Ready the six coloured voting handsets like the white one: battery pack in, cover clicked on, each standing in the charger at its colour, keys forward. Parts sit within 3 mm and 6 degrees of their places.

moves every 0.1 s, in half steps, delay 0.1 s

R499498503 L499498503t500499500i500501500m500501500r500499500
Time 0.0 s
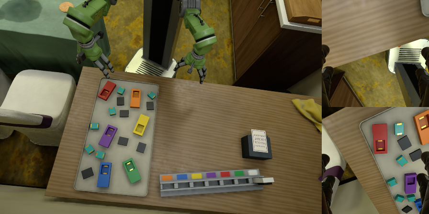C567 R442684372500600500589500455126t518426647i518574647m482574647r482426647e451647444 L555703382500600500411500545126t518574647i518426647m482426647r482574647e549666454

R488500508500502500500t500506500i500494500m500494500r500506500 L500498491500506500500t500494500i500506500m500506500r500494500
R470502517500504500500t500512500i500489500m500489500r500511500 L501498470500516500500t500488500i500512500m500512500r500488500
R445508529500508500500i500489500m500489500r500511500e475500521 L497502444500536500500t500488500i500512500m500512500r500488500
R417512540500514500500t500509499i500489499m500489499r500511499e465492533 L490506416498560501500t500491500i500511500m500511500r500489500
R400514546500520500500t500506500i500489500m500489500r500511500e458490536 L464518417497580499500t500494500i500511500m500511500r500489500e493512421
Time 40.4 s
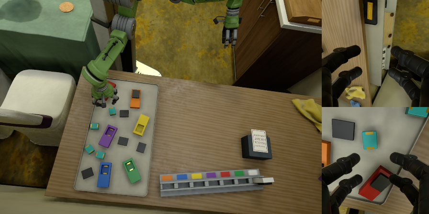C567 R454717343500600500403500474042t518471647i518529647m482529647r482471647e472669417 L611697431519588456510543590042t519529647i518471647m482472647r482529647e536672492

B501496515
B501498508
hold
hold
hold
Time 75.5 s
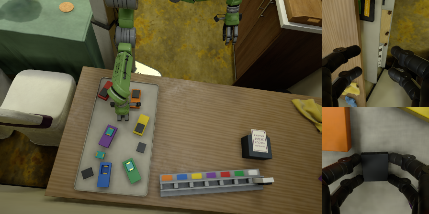C567 R472740336500600500506500400035t518474646i518525646m482525646r482474646e473682413 L612697435520588457508543590042t519529647i518471647m482472647r482529647e535672492

Rm500488497
R499498503
R499482503502498499500
R496462497500488500500
R484448477500460500500
R471446454499430498500
R460464437501412497500
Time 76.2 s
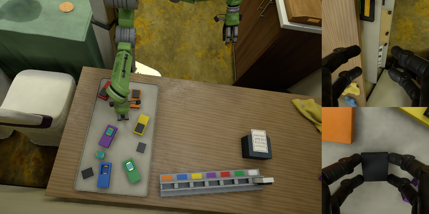C567 R470732333500600500526500403035t518474646i518525646m482525646r482474646e473679408 L612697435520588457508543590042t519529647i518471647m482472647r482529647e535672492

R457488430502406499500
R455502426500408500500
R456506428498414501500
R462506441498432501500
R471506459498456501500
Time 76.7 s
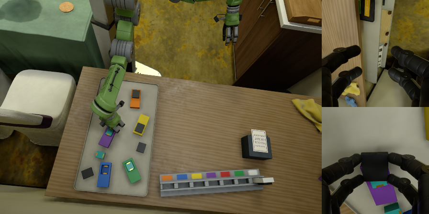C567 R459730314501600501588500453035t518474646i518525646m482525646r482474646e469681387 L612697434520588457508543590042t519529647i518471647m482472647r482529647e535672492

R485504478498480501500e493514477 Le500498500
hold
R499498503498500501500
hold
R499502503
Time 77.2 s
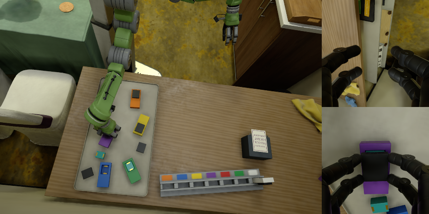C567 R456731310500600501594500466035t518474646i518525646m482525646r482474646e468683384 L612697434520588457508543590042t519529647i518471647m482472647r482529647e535672492

R501514502498502501500
R501524502496502502500
R501522502
R499514503
R499508503
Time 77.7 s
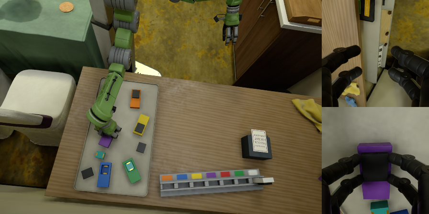C567 R456735310499600499594500465035t518474646i518525646m482525646r482474646e469685385 L612697434520588457508543590042t519529647i518471647m482472647r482529647e535672492

R499506503
R499496503
R499488503
R499486503
hold
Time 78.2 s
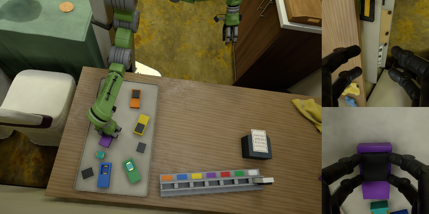C567 R456734310499600499594500465035t518474646i518525646m482525646r482474646e469684385 L612697434520588457508542590042t519529647i518471647m482472647r482529647e535672492

hold
hold
hold
hold
R498480501
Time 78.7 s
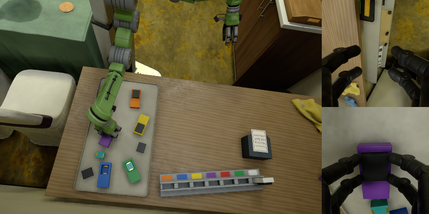C567 R456733310499600499594500465035t518474646i518525646m482525646r482474646e469684385 L612697434520588457508543590042t519529647i518471647m482472647r482529647e535672492

R504462503499502498500
R529452504500508500500
R560454504500514500500
R588470502500522500500
R603488501500528500500
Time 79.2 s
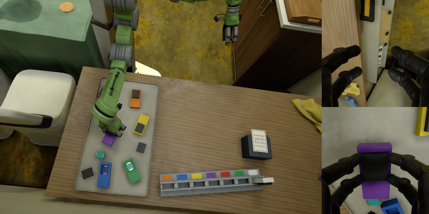C567 R468724310499600499589500455035t518474646i518525646m482525646r482474646e472679386 L611697434520588457508543590042t519529647i518471647m482472647r482529647e535672492

R607498501502532499500
R607498501501536497500
R606496504499538498500
R607496510499540498500
R607496519499542498500
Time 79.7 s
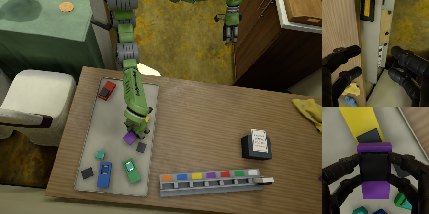C567 R497724311499600500570501428035t518474646i518525646m482525646r482474646e480674385 L612697434520588457508542590042t519529647i518471647m482472647r482529647e535672492

R605498529499542498500
R599498543499542498500
R593496555501544497500
R587496564501544497500
R580498572499542498500i500491498
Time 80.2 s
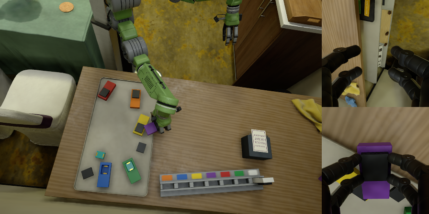C567 R523723322499600500536500407035t518474646i518525646m482525646r482474646e486670389 L612697434520588457508542590042t519529647i518471647m482472647r482529647e535672492

R576498579499540498500
R574498579501538497500
R574498579502536499500
R572502579502534499500
R567514574501530497500
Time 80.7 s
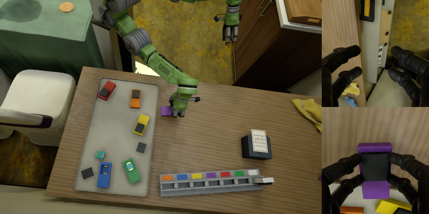C567 R544724343499600500502500400035t518474646i518525646m482525646r482474646e489667397 L612697434520588457508543590042t519529647i518471647m482472647r482529647e535672492

R556532564502524499500
R533544540502514499500
R513546514501506497500
R501534502
R497518499
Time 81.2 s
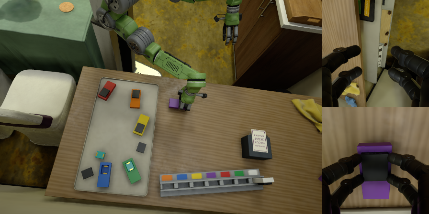C567 R552734352499600500490500400035t518474646i518525646m482525646r482474646e491670399 L612697434520588457508543590042t519529647i518471647m482472647r482529647e535672492

R496508502
R498504501
hold
hold
hold
Rt500503499i500495499m500494499r500506499
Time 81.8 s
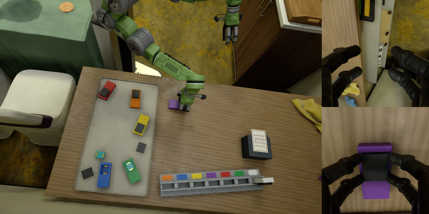C567 R552735352500600500490500400036t518473646i518525646m482526646r482474646e491671399 L612697434520588457508543590042t519529647i518471647m482472647r482529647e535672492

Rt500499500i500499500m500499500r500501500
Ri500501500m500501500r500499500
Rt500499500i500502500m500502500r500498500
Rt500498500i500503500m500502500r500498500
Rt500497500i500503500m500503500r500497500
Ri500503500m500504500
Rt500498500i500503500r500497500
hold
Rt500499500i500502500
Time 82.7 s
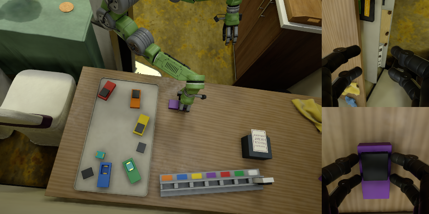C567 R552735352500600500490500400046t518469646i518531646m482531646r482469646e491671399 L612697434520588457508543590042t519529647i518471647m482472647r482529647e535672492

Rm500501500
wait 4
R499496503
R496484502t500498500i500501500m500501500r500498500
R496466500500496500500
R480458481500486500500r500499500
R453464449500472500500
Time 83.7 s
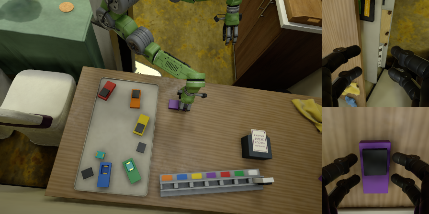C567 R550730350500600500495500400049t518467646i518532646m482532646r482467646e490669399 L612697435520588457508543590042t519529647i518471647m482472647r482529647e535672492

R430478425500458500500
R419490415500446500500
R414498411500440500500
R416500410498436501500
R417500412498432501500
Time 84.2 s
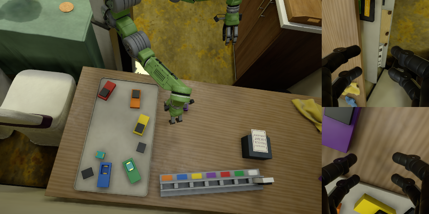C567 R530727328501600501543500409050t518467646i518532646m482532646r482467646e487670391 L612697434520588457508543590042t519529647i518471647m482472647r482529647e535672492

R417498412498430501500
R417498412498432501500
R417500412496434502500
R417504412496440500500
R420508414497448499500
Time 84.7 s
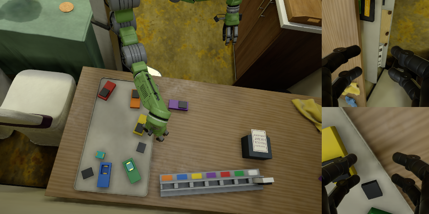C567 R508728304501600501587500450050t518467646i518532646m482532646r482467646e484672377 L612697434520588457508543590042t519529647i518471647m482472647r482529647e535672492

R431510427498458501500
R450510447496472502500
R470508470496486502500
R488502490
R498498501498498501500
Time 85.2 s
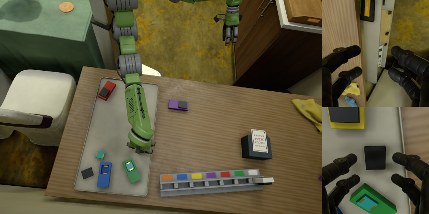C567 R497730291501600500596500471050t518467646i518532646m482532646r482467646e482672367 L611697434520588457508543590042t519529647i518471647m482472647r482529647e535672492

hold
hold
R501518502
R501538502t500502500i500498500m500498500r500503500
R502544504i500497500m500496500
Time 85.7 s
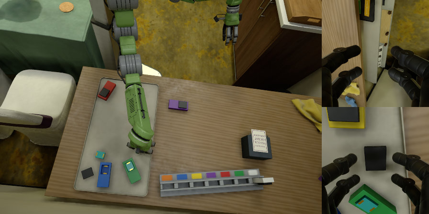C567 R497734291500600500596500472049t518467646i518532646m482532646r482467646e482674367 L611697434520588457508543590042t519529647i518471647m482472647r482529647e535672492

R502538504t500506499i500492499m500491498r500509498
R499524503t500504500i500497500m500496500r500504500
R499510503t500504500i500496500m500496500r500504500
Rt500503501i500498501m500502501r500498501
Rt500501500i500497500m500498500r500502500
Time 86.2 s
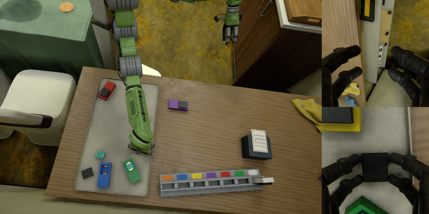C567 R497740291500600500596500471038t518472646i518527646m482527646r482473646e482676367 L612697435520588457508543590042t519529647i518471647m482472647r482529647e535672492

R499502503t500504499i500492499m500492499r500508499
Rt500508498i500487497m500487497r500514497
hold
Ri500489497
R499498503500498500500
R499480503500496500500
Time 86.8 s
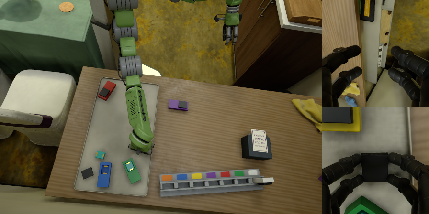C567 R497740291500600500596500472035t518474646i518525646m482525646r482474646e482676367 L612697434520588457508543590042t519529647i518471647m482472647r482529647e535672492

R496460497500488500500r500512497
R482446471500462500500
R466446443500434500500
R453468418500418500500
R449494409500414500500
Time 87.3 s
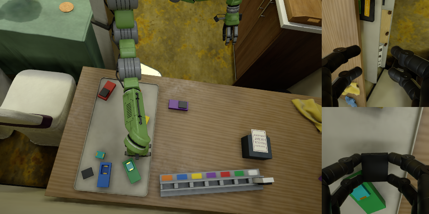C567 R491729280500600500599500514035t518474646i518525646m482525646r482474646e480669357 L612697435520588457508543590042t519529647i518471647m482472647r482529647e535672492

R457504425500434500500
R471504450498462501500
R484502477496482502500
hold
R499496503
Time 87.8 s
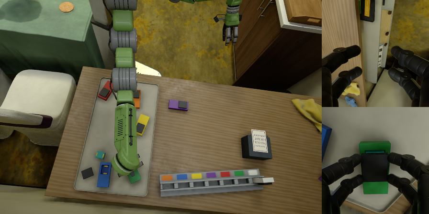C567 R484731268500600501588500547035t518474646i518525646m482525646r482474646e478664345 L612697434520588457508543590042t519529647i518471647m482472647r482529647e535672492

hold
R501502502
R499514503497504499500
R500524504
R498524505
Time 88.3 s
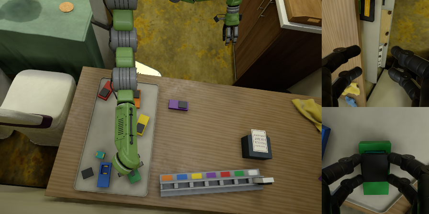C567 R484734268500600499589500545035t518474646i518525646m482525646r482474646e478665346 L612697434520588457508542590042t519529647i518471647m482472647r482529647e535672492

R500516504
hold
R499506503500502500500
R499496503
R499488503
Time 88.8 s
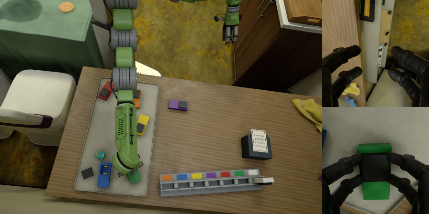C567 R484735268500600499589500545035t518474646i518525646m482525646r482474646e478665346 L612697434520588457508543590042t519529647i518471647m482472647r482529647e535672492

R499486503
hold
hold
hold
hold
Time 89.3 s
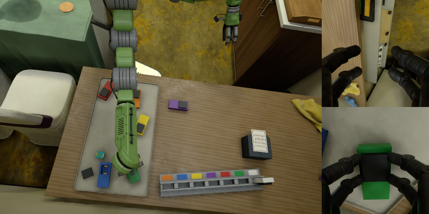C567 R484733268500600499589500545035t518474646i518525646m482525646r482474646e478665346 L612697434520588457508543590042t519529647i518471647m482472647r482529647e535672492

hold
R501496502
hold
hold
hold
R499478503
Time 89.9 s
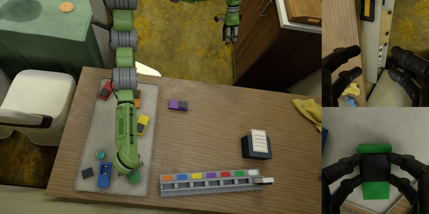C567 R485733268500600499589500545035t518474646i518525646m482525646r482474646e478665346 L612697434520588457508543590042t519529647i518471647m482472647r482529647e535672492

R504460507500504500500
R521450525500524500500
R542454549500548500500
R558470563500572500500
R563488570501586497500
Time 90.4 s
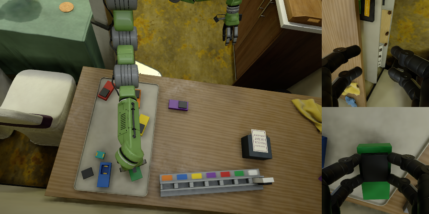C567 R491724275500600498598501522035t518474646i518525646m482525646r482474646e481665354 L611697434520588457508542590042t519529647i518471647m482472647r482529647e535672492

R561498566503590496500e521510548
R557500561504590498500
R552500557502592499500
R550500556502592499500
R550498556502592499500
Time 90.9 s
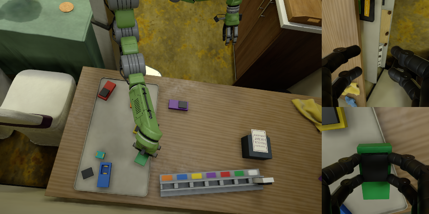C567 R506723290500600498582499443035t518474646i518525646m482525646r482474646e486666367 L612697434520588457508542590042t519529647i518471647m482472647r482529647e535672492

R551498555502592499500
R551500555502592499500
R551500555501592497500
R550498556502590499500
R552498557502590499500e512500530
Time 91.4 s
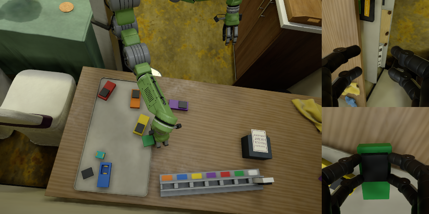C567 R520724305500600499512499401035t518474646i518525646m482525646r482474646e489663377 L612697434520588457508542590042t519529647i518471647m482472647r482529647e535672492

R556498560502592499500
R558500563502592499500
R559512562500588500500
R554532560500578500500
R534544539502552499500
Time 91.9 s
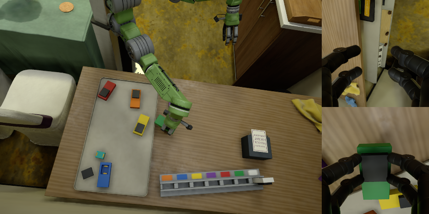C567 R535726320499600500436499424035t518474646i518525646m482525646r482474646e492662385 L612697434520588457508543590042t519529647i518471647m482472647r482529647e535672492

R512548516502524499500
R501534502499508498500
R498518501499502498500
R496506502
R499502503
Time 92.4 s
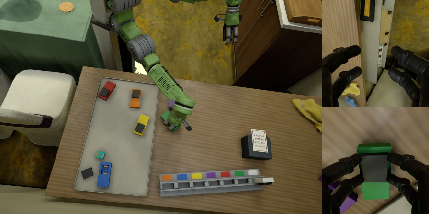C567 R538735324500600501423500436035t518474646i518525646m482525646r482474646e493665386 L612697434520588457508543590042t519529647i518471647m482472647r482529647e535672492

R499500503
hold
hold
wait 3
R497498504
hold
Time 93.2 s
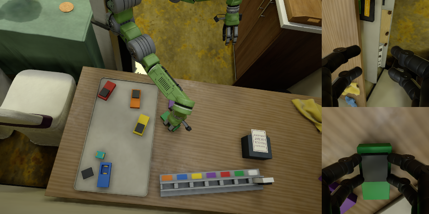C567 R538736324500600500423500436035t518474646i518525646m482525646r482474646e493665386 L612697434520588457508543590042t519529647i518471647m482472647r482529647e535672492

hold
Re501544497
Re501544497
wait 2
Rt500505498i500493498m500492498r500509497
Rt500502499i500497499m500497499r500503499
Rt500499500i500501500m500501500r500499500
Rt500499500i500501500m500501500r500499500
Rt500498500i500502500m500502500r500498500
Rt500498500i500502500m500502500r500498500
Rt500497500i500503500m500504500r500497500
Ri500504500m500504500r500497500
R498500501t500498500
